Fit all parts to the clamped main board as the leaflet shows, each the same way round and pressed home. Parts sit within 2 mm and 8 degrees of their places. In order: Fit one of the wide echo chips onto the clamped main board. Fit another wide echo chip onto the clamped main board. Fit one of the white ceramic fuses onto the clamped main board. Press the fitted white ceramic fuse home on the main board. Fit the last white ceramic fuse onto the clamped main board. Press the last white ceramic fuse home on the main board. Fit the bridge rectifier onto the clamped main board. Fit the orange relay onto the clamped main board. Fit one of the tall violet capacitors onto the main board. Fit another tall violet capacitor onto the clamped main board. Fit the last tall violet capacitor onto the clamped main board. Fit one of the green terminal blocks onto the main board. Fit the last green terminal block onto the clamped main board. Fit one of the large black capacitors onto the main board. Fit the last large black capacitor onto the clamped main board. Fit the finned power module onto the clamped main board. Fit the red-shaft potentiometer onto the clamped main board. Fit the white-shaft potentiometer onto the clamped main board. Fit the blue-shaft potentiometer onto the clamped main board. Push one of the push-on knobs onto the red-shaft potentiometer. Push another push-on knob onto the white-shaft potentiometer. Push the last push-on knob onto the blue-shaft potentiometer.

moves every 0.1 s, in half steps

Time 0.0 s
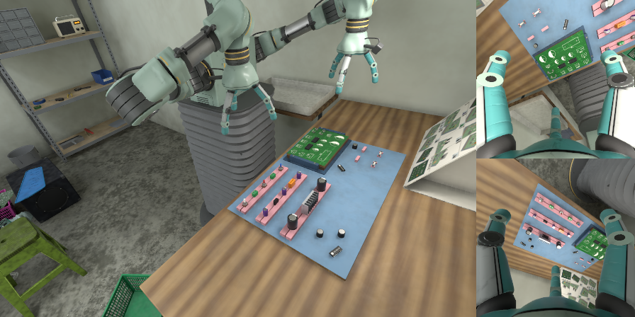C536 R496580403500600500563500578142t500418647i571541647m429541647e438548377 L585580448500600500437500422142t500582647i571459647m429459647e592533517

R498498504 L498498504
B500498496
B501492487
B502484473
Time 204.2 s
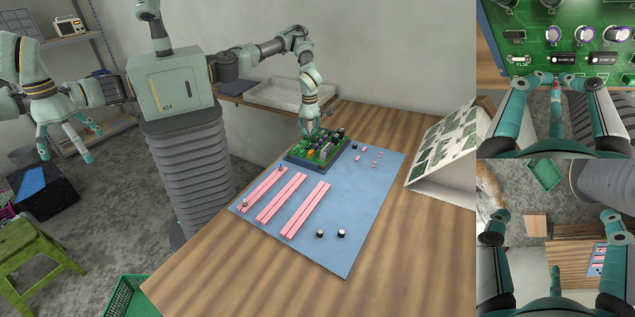C536 R384580384500600500596500527142t500418647i571541647m429541647e320548396 L563645475505600499480500402010t500514646i512494646m489494646e559560542

hold
Li486511491m513508493
hold
Lt500487494i485512490m513509492
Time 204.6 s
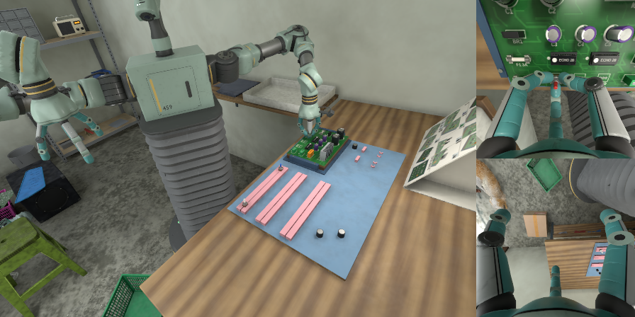C536 R384580384500600500596500527142t500418647i571541647m429541647e320548396 L563645475505600499480500402010t500514646i512494646m489494646e560561542

Lt500487493i484512489
L497502501t500486493m514509491
L497506501
L497512501i483512488m515509490
L497516501t500484491i481513486m516510489
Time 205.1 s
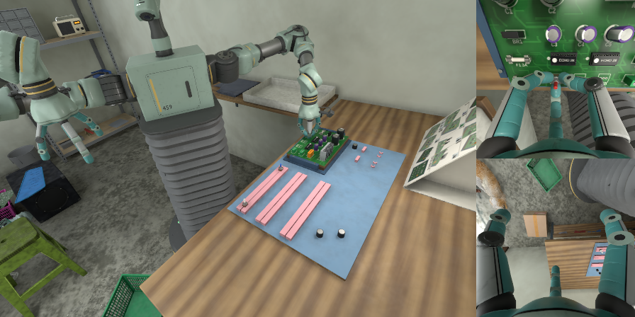C536 R384580384500600500596500527142t500418647i571541647m429541647e320548396 L563645475505600499481500402010t500514646i512494646m490494646e560561541

L497518501i481513487m516510490
hold
Lt500486492i480511488m518511488
hold
L499514502
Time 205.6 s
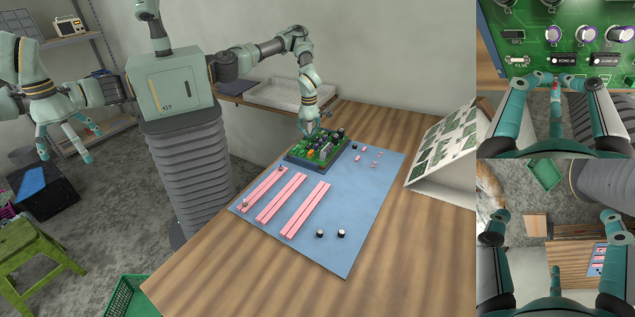C536 R383580384500600500596500527142t500418647i571541647m429541647e320548396 L563646475506600499481500402009t500513645i512494646m490494645e560561541

hold
Lt500489495i485509492m514508492
L499508502t500496499i495503498m505503498
L499504502t500501500i501500500m499500500
L499500502t500502500i502499500m498499500
L499498502t500504500i502499500m497499500
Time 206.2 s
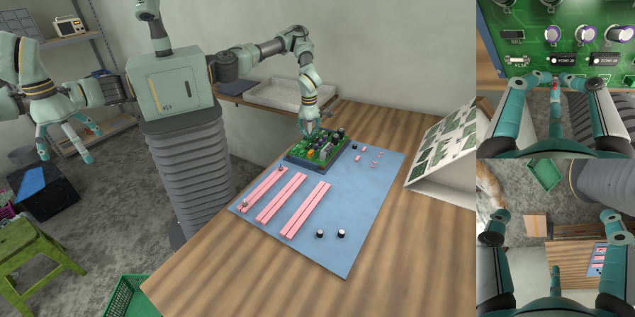C536 R384580384500600500596500527142t500418647i571541647m429541647e320548396 L563646475505600499480500402013t500514645i514492646m489493645e560561541

L499496502t500505500i503499500m496498500
L499492502t500507501i504498501m493497501
L499484502m492497502
L497472501t500502501m496498501
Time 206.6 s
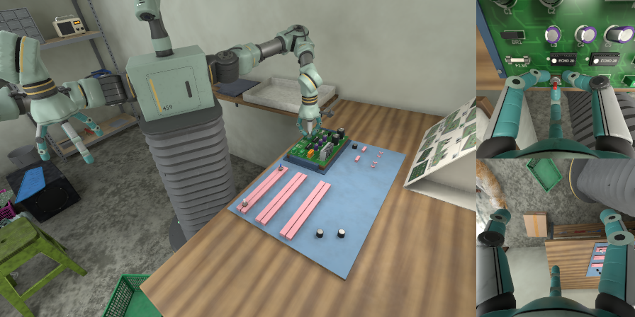C536 R384580384500600500596500527142t500418647i571541647m429541647e320548396 L563645475505600499480500402025t500521646i517491646m483490646e560560541

L489452491i501499500
L478438476i501499500e506504490
L453434446
L430444417499500502500
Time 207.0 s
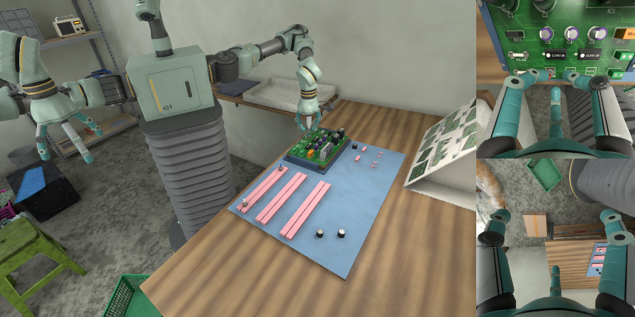C536 R384580384500600500596500527142t500418647i571541647m429541647e320548396 L560637472505600499480500402027t500521647i518490647m481489646e560560540

L409462396501500503500
L401478384
L396490380
L394494379
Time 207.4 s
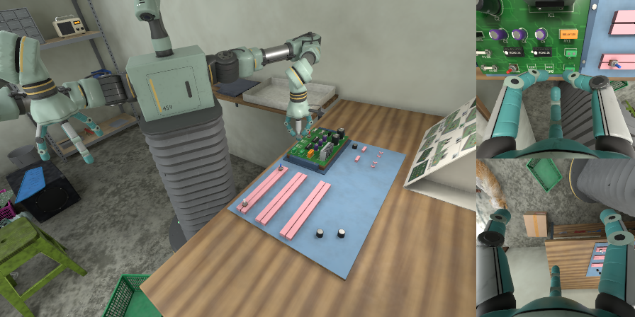C536 R384580384500600500596500527142t500418647i571541647m429541647e320548396 L545632454504600500480500402027t500521647i519489647m481489646e570567518

L394496379499498502500
L394496379
L394498379498500504500e491540304
L394498379
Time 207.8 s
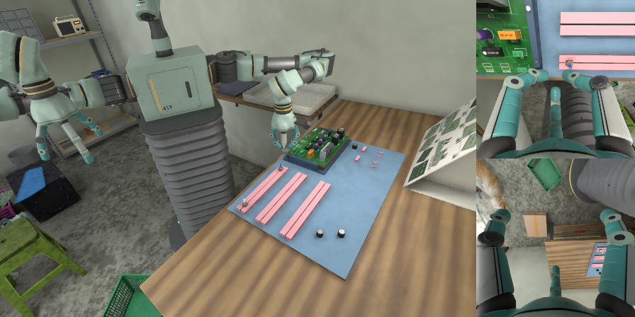C536 R384580384500600500596500527142t500418647i571541647m429541647e320548396 L528632433503600499481500402027t500521647i519489647m481489646e573576486

L394498379501500503500
L394496379501500503500
L394496379
L395498382
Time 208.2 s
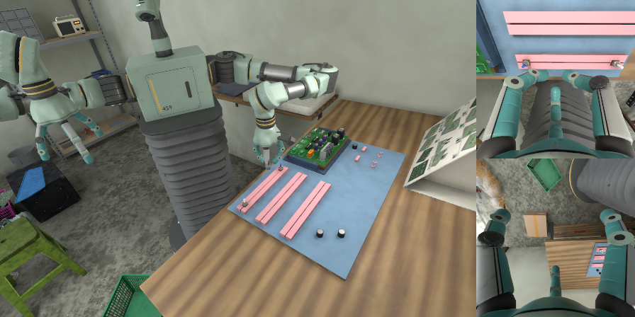C536 R384580384500600500596500527142t500418647i571541647m429541647e320548396 L511632413501600500481501402027t500521647i519489647m481489646e565580456

L400500386499500502500
L406502392
L416506403
L431514420
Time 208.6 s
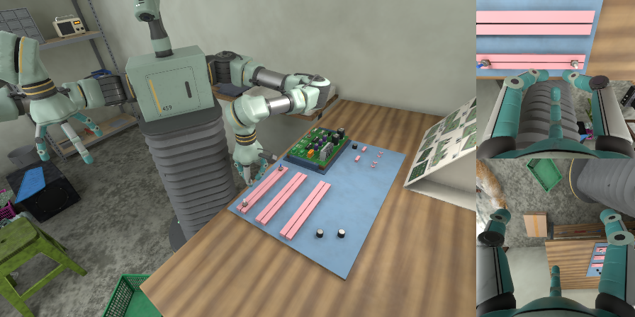C536 R383580384500600500596500527142t500418647i571541647m429541647e320548396 L495632395501600501481501402027t500521647i519489647m481489646e551581435

L454528449
L476538473497500501500
L492538493
L500528500
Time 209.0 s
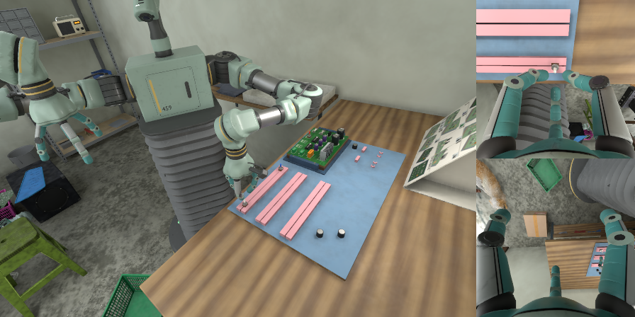C536 R383580384500600500596500527142t500418647i571541647m429541647e320548396 L489638387501600500481500402027t500521647i519489647m481489646e545584429

L501516503
hold
hold
hold
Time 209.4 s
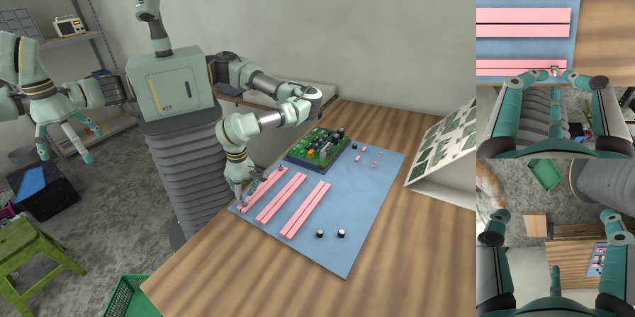C536 R383580384500600500596500527142t500418647i571541647m429541647e320548396 L489640387500600500481500402027t500521647i519489647m481489646e545586429

hold
hold
hold
L501498503
L503498503
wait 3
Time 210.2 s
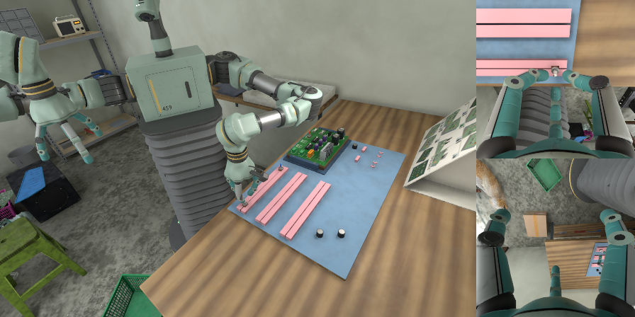C536 R383580384500600500596500527142t500418647i571541647m429541647e320548396 L489640388500600500481500402027t500521647i519489647m481489646e545586430

L501508503
L501520503
L503536503
L503544503
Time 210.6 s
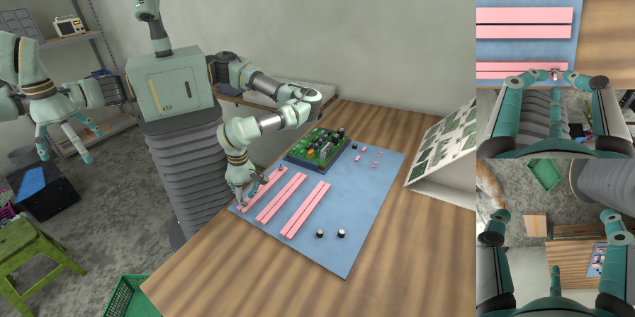C536 R383580384500600500596500527142t500418647i571541647m429541647e320548396 L489644388500600500481500402027t500521647i519489647m481489646e545588430

L502540505
L503530503
L501516503
hold
